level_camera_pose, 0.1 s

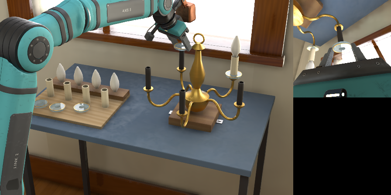R 116 701 1621, 40 84 38, -68 -1 73, 57. Base. Camera 912, -1 49 87, 100 1 0
R529675655540584538432499573057 B500500500

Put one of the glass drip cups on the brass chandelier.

R529677655540584538432500573051
